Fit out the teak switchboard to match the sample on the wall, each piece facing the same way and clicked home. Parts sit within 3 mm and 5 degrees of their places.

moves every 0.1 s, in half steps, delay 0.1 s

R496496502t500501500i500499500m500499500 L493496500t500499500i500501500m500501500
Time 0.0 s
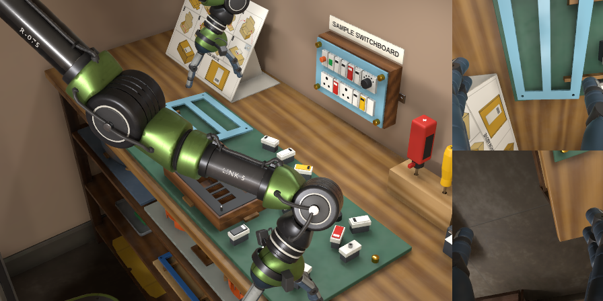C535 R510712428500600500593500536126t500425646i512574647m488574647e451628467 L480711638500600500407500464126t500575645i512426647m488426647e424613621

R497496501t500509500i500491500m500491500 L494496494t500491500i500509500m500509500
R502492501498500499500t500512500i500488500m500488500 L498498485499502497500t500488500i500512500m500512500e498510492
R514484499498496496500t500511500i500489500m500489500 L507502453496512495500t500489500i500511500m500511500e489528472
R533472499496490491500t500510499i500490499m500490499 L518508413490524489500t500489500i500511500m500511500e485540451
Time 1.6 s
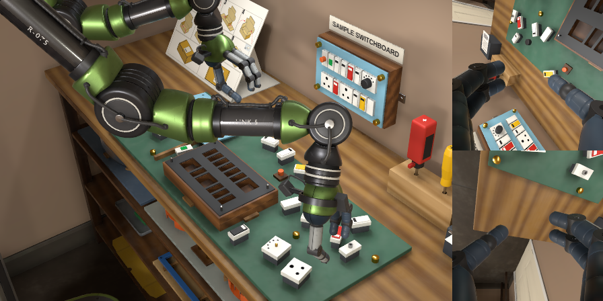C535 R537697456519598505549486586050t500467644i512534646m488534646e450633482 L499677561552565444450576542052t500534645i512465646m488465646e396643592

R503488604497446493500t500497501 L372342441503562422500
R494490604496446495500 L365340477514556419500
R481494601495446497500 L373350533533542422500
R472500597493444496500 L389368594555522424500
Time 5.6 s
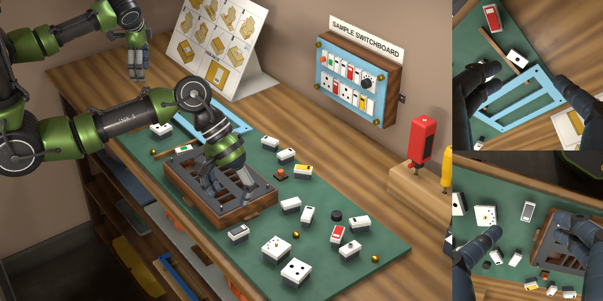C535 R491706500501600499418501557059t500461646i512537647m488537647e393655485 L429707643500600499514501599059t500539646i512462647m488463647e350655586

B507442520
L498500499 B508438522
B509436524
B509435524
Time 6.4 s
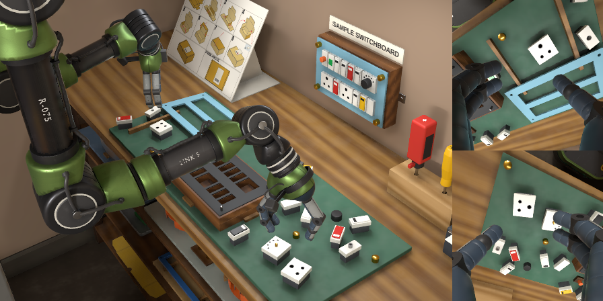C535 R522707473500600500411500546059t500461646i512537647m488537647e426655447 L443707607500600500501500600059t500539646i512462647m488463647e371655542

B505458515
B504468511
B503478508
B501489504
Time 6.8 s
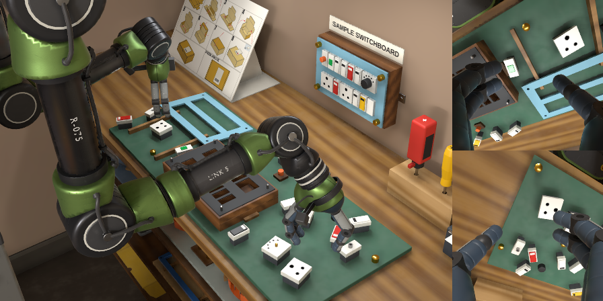C535 R533707465500600500410500543059t500461646i512537647m488537647e440655433 L448706595500600500497500600059t500539646i512462647m488463647e380655525

hold
hold
hold
hold
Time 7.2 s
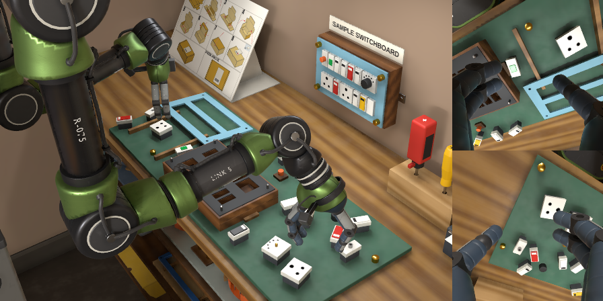C535 R532706466501600500409501542059t500461646i512537647m488537647e440655432 L448707596500600500497500600059t500539646i512462647m488463647e380655525

hold
L499498497t500499500i500501500m500501500
L489498507t500491500i500509500m500509500
L471498525500498500500t500488500i500512500m500512500
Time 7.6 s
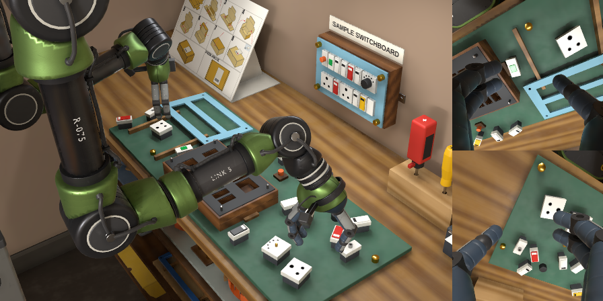C535 R533707465500600500409500542059t500461646i512537647m488537647e440655433 L448707595500600500497500600058t500538646i512463647m488463647e380655525

L442498554500494500500t500497500i500502500m500502500
L414502581500492500500t500487497i500510498m500510498
L394518602500490500500t500498500i500501500m500501500
L387542610502488501500t500487497i500510498m500510498
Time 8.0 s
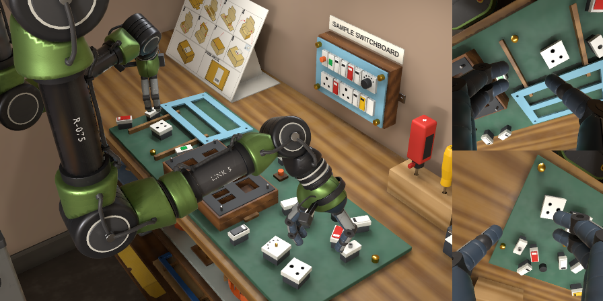C535 R533707466500600500409500542059t500461646i512537647m488537647e440655432 L436707607500600499493501600034t500525645i512474646m488474646e381655524

L384574612502488501500t500501501i500501501m500501501
L386600609502488501500t500493498i500506499m500506499
L404600589t500505501i500498501m500498501
L429584564502494501500t500504501
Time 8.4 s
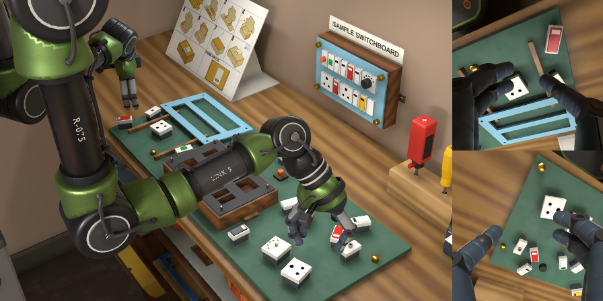C535 R533707466500600500409500542059t500461646i512537647m488537647e441655432 L420719623500600499487501599027t500521644i512477646m488477646e383655528

L458550535
L481524516
hold
hold
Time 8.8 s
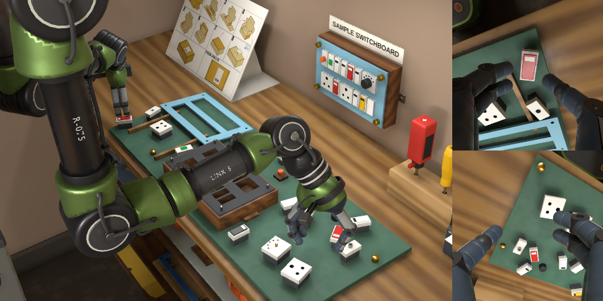C535 R533707466500600500409501542059t500461646i512537647m488537647e440655432 L413728630500600499485501599034t500526645i512475646m488475646e385655533

hold
hold
L497508501
L496516500503502499500
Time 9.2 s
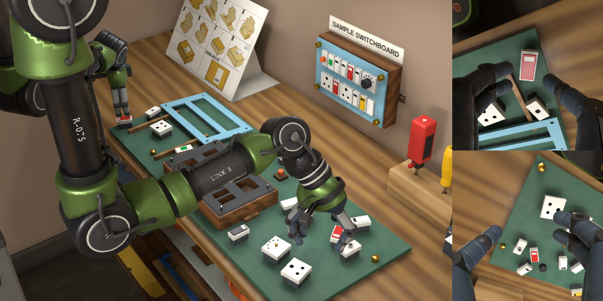C535 R533707466500600500409500542059t500461646i512537647m488537647e440655432 L413728630500600500485500599034t500526645i512475646m488475646e385655533

L496532500
L496542500
L497538498
L498526499t500496500i500504500m500504500
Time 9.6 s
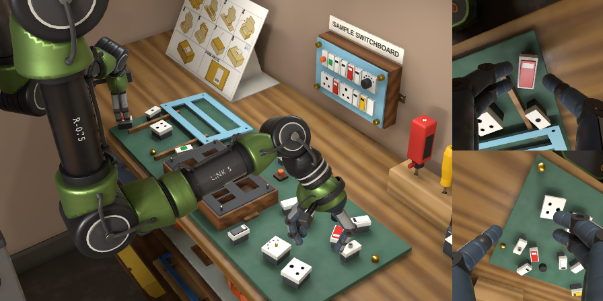C535 R533707466500600500409500542059t500461646i512537647m488537647e440655432 L413734630500600501486499599034t500526645i512475646m488475646e385655534

L498512499t500495500i500505500m500505500
L498506499
Lt500495500i500505500m500505500
Lt500495500i500505500m500505500
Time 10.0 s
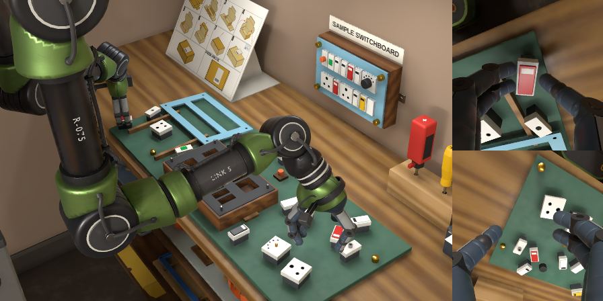C535 R533707466500600500409500542059t500461646i512537647m488537647e440655432 L413736630500600501486499599025t500522645i512479646m488479646e386655535

Lt500495500i500505500m500505500
Lt500499500i500501500m500501500
Lt500494497i500505498m500505498
Lt500487494i500510496m500510496
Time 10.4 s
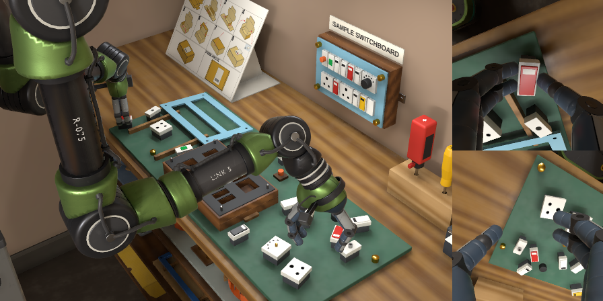C535 R533707466500600500409500542059t500461646i512537647m488537647e440655432 L413736630500600501486499599020t500519646i512482647m488482647e386655535

L498490499t500482492i500514495m500514495
L499474497
L504448493500494500500i500514495m500514495
L514420485500482500500t500485494
